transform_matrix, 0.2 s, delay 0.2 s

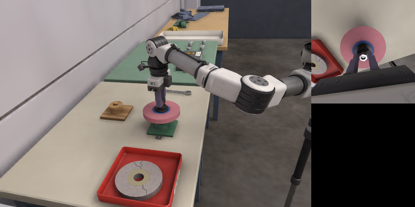R 802 14 989, 0 0 -100, -33 -95 1, 27. Base. Camera 699 854 1467, 13 -86 -50, -99 -11 -7
matrix: 0.946 -0.325 -0.005 0.802 -0.325 -0.946 -0.004 0.014 -0.003 0.005 -1.000 0.989; gripper: 0.027
base: 0.000 0.000 0.000

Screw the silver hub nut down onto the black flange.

matrix: 0.994 -0.113 -0.004 0.803 -0.113 -0.994 -0.005 0.014 -0.003 0.006 -1.000 0.987; gripper: 0.029
